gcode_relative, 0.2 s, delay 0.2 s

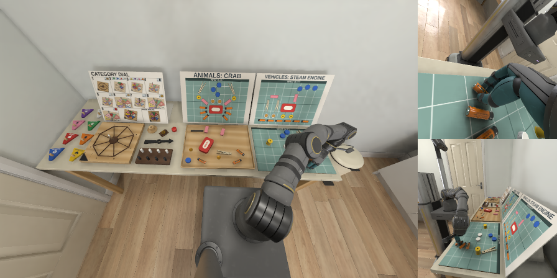R 325 -356 19, 0 0 -100, -71 71 0, 9, tips 13 29 104, 18 51 105, 3 51 105. Base. Camera 11 161 700, 56 2 -83, 4 -100 0

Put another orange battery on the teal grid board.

G91 G1 X0.0 Y0.1 Z0.1 A0.0 B0.0 C0.0 S7.7
M100 (thumb) -1.0 -12.1 3.0
M100 (index) 0.9 8.1 2.0
M100 (middle) -0.3 4.9 1.8
